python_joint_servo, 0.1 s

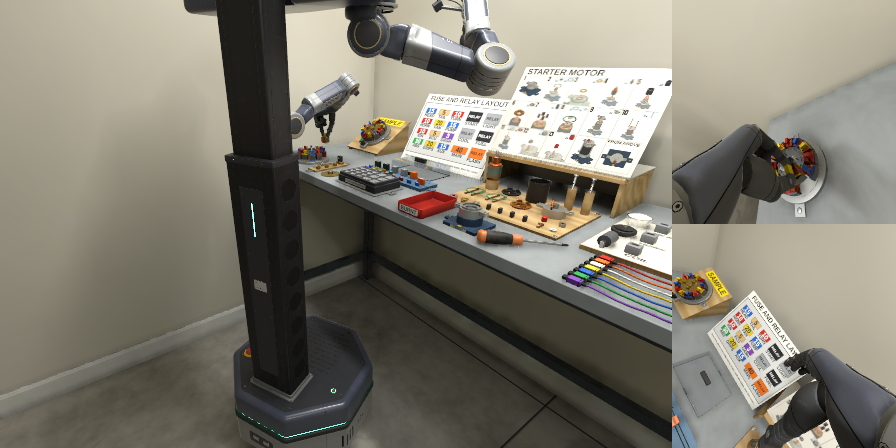R joints 73 77 -49 103 70 -98 17, 462 -373 1237, 0 0 -100, 100 0 0, 96, tips 15 -12 123, 21 106 124, 4 106 125, -13 107 122, -28 104 102. L joints -19 33 -2 78 -43 -115 89, 503 185 979, 1 6 -100, -9 -99 -6, 3, tips 15 -34 125, 16 -58 126, 6 -45 63, -11 -43 56, -22 -41 51. Torso joints 701. Base. Camera -862 -655 1267, 79 46 -40, 50 -87 -1
right.servo_j([1.269, 1.344, -0.849, 1.798, 1.229, -1.705, 0.296])
right.gripper.move(0.096)
right.move_thumb(0.015, -0.012, 0.123)
right.move_index(0.021, 0.106, 0.124)
right.move_middle(0.004, 0.106, 0.125)
right.move_ring(-0.013, 0.107, 0.122)
right.move_little(-0.028, 0.104, 0.102)
left.servo_j([-0.335, 0.569, -0.038, 1.354, -0.743, -2.010, 1.546])
left.gripper.move(0.003)
left.move_thumb(0.015, -0.034, 0.125)
left.move_index(0.016, -0.058, 0.126)
left.move_middle(0.006, -0.045, 0.063)
left.move_ring(-0.011, -0.043, 0.056)
left.move_little(-0.022, -0.041, 0.051)
torso.move(0.701)
base.move(0.000, 0.000, 0.000)

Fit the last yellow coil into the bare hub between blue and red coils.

right.servo_j([1.267, 1.344, -0.850, 1.798, 1.228, -1.705, 0.298])
left.servo_j([-0.472, 0.588, 0.195, 1.298, -0.869, -2.010, 1.608])
left.gripper.move(0.000)
left.move_thumb(0.016, -0.043, 0.122)
left.move_index(0.018, -0.049, 0.123)
left.move_ring(-0.010, -0.043, 0.056)
left.move_little(-0.021, -0.041, 0.051)
